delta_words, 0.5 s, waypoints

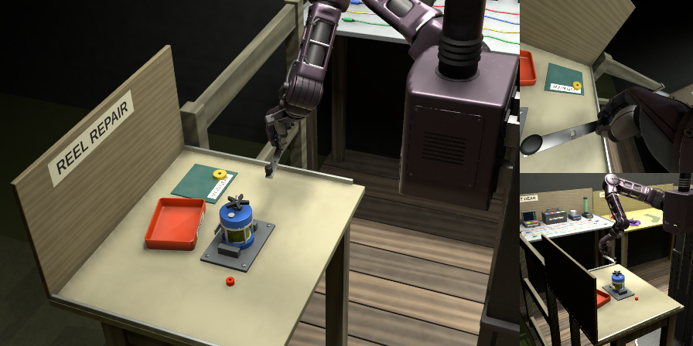R -8 918 1361, 0 100 0, -45 0 89, 8, tips 12 29 105, 21 50 106, 5 50 105, -8 35 47, -18 35 43. Base. Camera 1075, -3 59 81, 100 6 0

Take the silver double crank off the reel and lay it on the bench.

R right 15 down 100 away 23 ccw 7 close 8t503517494i498491496m500495498r500500500l501499501 B500500500
